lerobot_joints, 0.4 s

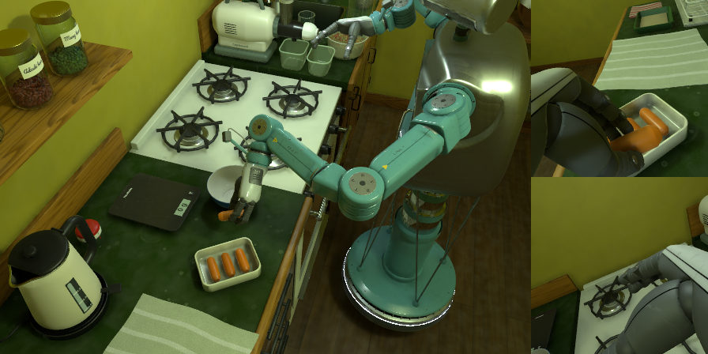R joints 120 25 -85 142 -131 89 -6, 393 33 321, 38 80 -46, 89 -46 -6, 96, tips 15 -12 123, 21 106 124, 4 106 125. L joints 73 63 -64 96 35 -114 145, 505 529 119, 39 25 -89, 47 -88 -5, 19, tips 15 -28 124, 21 -62 126, 4 -63 125. Torso joints 322. Camera 191 1178 982, 23 -66 -72, -95 -32 -1
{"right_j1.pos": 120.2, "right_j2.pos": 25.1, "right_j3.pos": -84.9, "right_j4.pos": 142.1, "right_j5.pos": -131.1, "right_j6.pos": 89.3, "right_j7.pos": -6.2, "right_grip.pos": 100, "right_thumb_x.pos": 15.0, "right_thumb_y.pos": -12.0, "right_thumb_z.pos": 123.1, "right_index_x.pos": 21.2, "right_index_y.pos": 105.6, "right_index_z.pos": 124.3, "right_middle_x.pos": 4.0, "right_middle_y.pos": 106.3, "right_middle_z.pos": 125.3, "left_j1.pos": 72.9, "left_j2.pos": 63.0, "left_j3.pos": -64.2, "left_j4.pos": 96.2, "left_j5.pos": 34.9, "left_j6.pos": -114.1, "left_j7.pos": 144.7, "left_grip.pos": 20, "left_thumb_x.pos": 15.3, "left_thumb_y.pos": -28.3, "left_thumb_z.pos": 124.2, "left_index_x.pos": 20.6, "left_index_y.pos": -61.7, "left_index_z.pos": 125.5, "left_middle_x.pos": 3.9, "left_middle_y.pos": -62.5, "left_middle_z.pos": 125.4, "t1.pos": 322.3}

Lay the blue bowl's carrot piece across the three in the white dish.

{"right_j1.pos": 120.1, "right_j2.pos": 25.1, "right_j3.pos": -85.1, "right_j4.pos": 142.1, "right_j5.pos": -131.4, "right_j6.pos": 89.2, "right_j7.pos": -6.1, "right_grip.pos": 100, "right_thumb_x.pos": 15.0, "right_thumb_y.pos": -12.0, "right_thumb_z.pos": 123.1, "right_index_x.pos": 21.2, "right_index_y.pos": 105.6, "right_index_z.pos": 124.3, "right_middle_x.pos": 4.0, "right_middle_y.pos": 106.3, "right_middle_z.pos": 125.3, "left_j1.pos": 70.5, "left_j2.pos": 66.7, "left_j3.pos": -64.7, "left_j4.pos": 88.9, "left_j5.pos": 36.7, "left_j6.pos": -110.1, "left_j7.pos": 149.2, "left_grip.pos": 4, "left_thumb_x.pos": 16.2, "left_thumb_y.pos": -36.9, "left_thumb_z.pos": 122.1, "left_index_x.pos": 21.1, "left_index_y.pos": -57.4, "left_index_z.pos": 123.9, "left_middle_x.pos": 4.1, "left_middle_y.pos": -58.8, "left_middle_z.pos": 124.2, "t1.pos": 323.3}
